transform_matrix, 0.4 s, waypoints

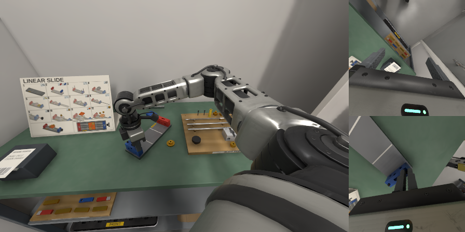R 437 -164 62, 0 0 -100, -99 17 0, 7. L 420 262 301, 0 0 -100, 0 100 0, 110. Base. Head -43 36. Camera 104 -59 450, 59 -55 -59, -68 -73 0
right matrix: -0.165 -0.986 -0.004 0.437 -0.986 0.165 0.002 -0.164 -0.001 0.004 -1.000 0.062; gripper: 0.007
left matrix: -1.000 -0.002 0.001 0.420 -0.002 1.000 0.000 0.262 -0.001 0.000 -1.000 0.301; gripper: 0.110
base: 0.000 0.000 0.000
head: -0.749 0.628

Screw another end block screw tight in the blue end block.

right matrix: -0.165 -0.986 -0.004 0.437 -0.986 0.165 0.001 -0.165 0.000 0.004 -1.000 0.061; gripper: 0.022
left matrix: -1.000 -0.001 0.000 0.420 -0.001 1.000 0.000 0.262 0.000 0.000 -1.000 0.301
